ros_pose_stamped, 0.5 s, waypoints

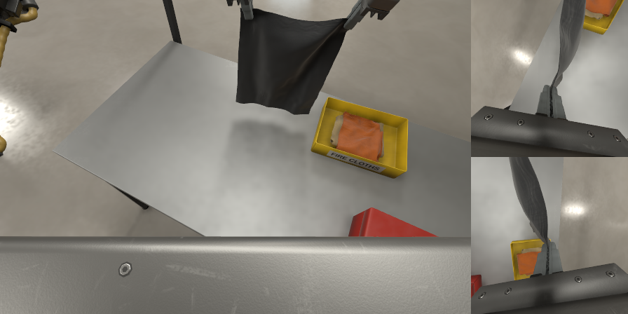R 638 -271 386, 36 7 -93, 92 -18 35, 2. L 682 -33 385, 30 -23 -93, -93 17 -34, 2. Base. Head 0 61. Camera 117 -1 672, 48 0 -88, 0 -100 0
right_pose: {position: {x: 0.6382, y: -0.2711, z: 0.3858}, orientation: {x: 0.749, y: 0.635, z: 0.165, w: 0.090}}
right_gripper: {position: 0.0019}
left_pose: {position: {x: 0.6816, y: -0.0331, z: 0.3846}, orientation: {x: -0.617, y: 0.763, z: -0.187, w: 0.044}}
left_gripper: {position: 0.0020}
base: {forward: 0.0000, left: 0.0000, turn_left: 0.000}
head: {pan: 0.001, tilt: 1.065}

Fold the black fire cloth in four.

right_pose: {position: {x: 0.5964, y: -0.2529, z: 0.3862}, orientation: {x: 0.701, y: 0.690, z: 0.164, w: 0.077}}
right_gripper: {position: 0.0000}
left_pose: {position: {x: 0.6019, y: -0.0100, z: 0.3860}, orientation: {x: -0.673, y: 0.716, z: -0.175, w: 0.061}}
left_gripper: {position: 0.0000}
